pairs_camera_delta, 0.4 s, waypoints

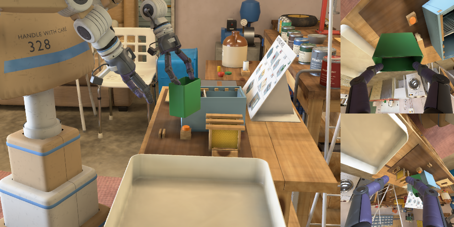R -69 -46 1093, 46 68 57, -53 -30 79, 37, tips 0 -27 146, 0 26 146. L 44 -109 1316, 40 91 7, 54 -30 79, 67, tips 0 43 145, 0 -40 146. Base. Camera 608, 0 -94 -35

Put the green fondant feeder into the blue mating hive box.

R: position x=+0 y=+0 z=+1 rotation rx=-0.1 ry=+0.0 rz=+0.0 grip=-1 thumb thumb_x=+0 thumb_y=+1 thumb_z=+0 index index_x=+0 index_y=+0 index_z=+0 | L: position x=+22 y=-64 z=+83 rotation rx=+0.4 ry=-15.8 rz=-5.5 grip=+59 thumb thumb_x=+0 thumb_y=+38 thumb_z=-8 index index_x=+0 index_y=-50 index_z=-13 | base forward=+0 left=+0 turn_left=+0.0
